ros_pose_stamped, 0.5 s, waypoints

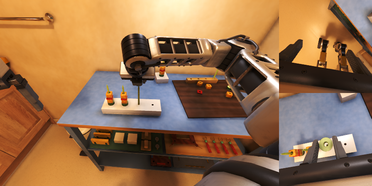R 458 -203 1000, 54 -30 -79, -49 -87 0, 34. L 397 170 1054, 0 0 -100, 0 -100 0, 110. Camera 116 -37 1256, 68 -34 -65, -44 -90 0
right_pose: {position: {x: 0.4575, y: -0.2028, z: 0.9997}, orientation: {x: 0.916, y: -0.238, z: 0.314, w: 0.080}}
right_gripper: {position: 0.0345}
left_pose: {position: {x: 0.3973, y: 0.1695, z: 1.0535}, orientation: {x: 1.000, y: 0.000, z: 0.000, w: 0.000}}
left_gripper: {position: 0.1100}

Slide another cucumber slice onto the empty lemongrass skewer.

right_pose: {position: {x: 0.4578, y: -0.2026, z: 0.9377}, orientation: {x: 0.916, y: -0.237, z: 0.314, w: 0.080}}
right_gripper: {position: 0.0339}
left_pose: {position: {x: 0.3972, y: 0.1693, z: 1.0536}, orientation: {x: 1.000, y: 0.000, z: 0.000, w: 0.000}}
